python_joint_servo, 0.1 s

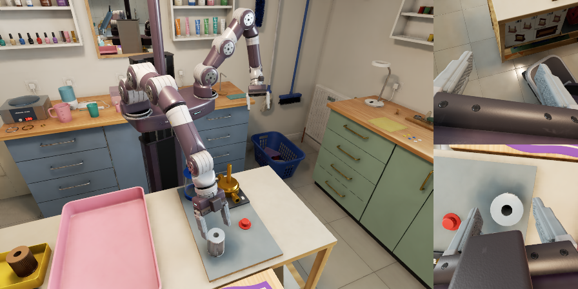R joints 2 55 24 54 -1 24 0, 662 -206 1007, 39 -2 -92, -2 -100 1, 78. L joints 80 38 -9 136 54 47 10, 237 414 1109, 54 -35 -77, -64 -76 -10, 94. Torso joints 862. Base. Camera 1068 -531 1654, -66 53 -54, 61 79 1
right.servo_j([0.029, 0.967, 0.413, 0.937, -0.011, 0.427, -0.001])
right.gripper.move(0.078)
left.servo_j([1.388, 0.655, -0.153, 2.376, 0.934, 0.828, 0.175])
left.gripper.move(0.094)
torso.move(0.862)
base.move(0.000, 0.000, 0.000)

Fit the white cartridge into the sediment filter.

right.servo_j([0.026, 1.075, 0.385, 0.858, -0.014, 0.422, 0.004])
left.servo_j([1.390, 0.655, -0.153, 2.376, 0.933, 0.829, 0.174])
